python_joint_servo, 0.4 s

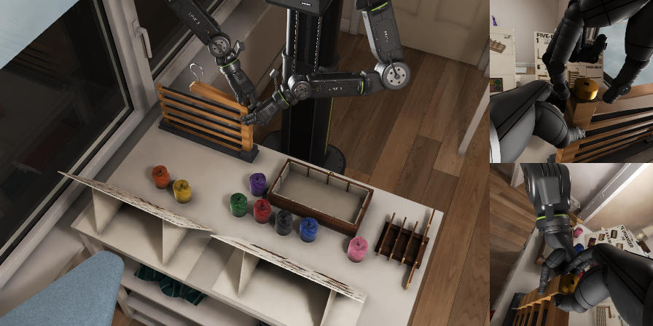R joints 109 25 -138 119 45 -16 56, 412 -19 271, 0 0 -100, 36 93 0, 37, tips 15 14 104, 20 63 105, 5 64 105, -8 34 55, -18 32 50. L joints 15 35 -56 115 12 -36 87, 419 -18 209, 0 -77 -64, -100 -1 0, 21, tips 12 -20 104, 18 -54 106, 5 -54 105, -9 -36 47, -19 -35 42. Torso joints 936. Base. Camera 1435 550 1463, -53 -30 -79, -46 89 -4
right.servo_j([1.895, 0.443, -2.407, 2.071, 0.778, -0.284, 0.972])
right.gripper.move(0.037)
right.move_thumb(0.015, 0.014, 0.104)
right.move_index(0.020, 0.063, 0.105)
right.move_middle(0.005, 0.064, 0.105)
right.move_ring(-0.008, 0.034, 0.055)
right.move_little(-0.018, 0.032, 0.050)
left.servo_j([0.264, 0.614, -0.973, 2.004, 0.208, -0.630, 1.517])
left.gripper.move(0.021)
left.move_thumb(0.012, -0.020, 0.104)
left.move_index(0.018, -0.054, 0.106)
left.move_middle(0.005, -0.054, 0.105)
left.move_ring(-0.009, -0.036, 0.047)
left.move_little(-0.019, -0.035, 0.042)
torso.move(0.936)
base.move(0.000, 0.000, 0.000)

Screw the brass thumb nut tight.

right.servo_j([1.930, 0.410, -2.450, 2.046, 0.817, -0.202, 0.922])
right.gripper.move(0.035)
right.move_thumb(0.012, 0.016, 0.104)
right.move_index(0.020, 0.063, 0.106)
right.move_middle(0.006, 0.063, 0.105)
left.servo_j([0.264, 0.618, -0.974, 2.004, 0.210, -0.626, 1.515])
left.gripper.move(0.007)
left.move_thumb(0.017, -0.063, 0.080)
left.move_index(0.016, -0.027, 0.093)
left.move_middle(0.005, -0.034, 0.095)
left.move_little(-0.019, -0.036, 0.042)
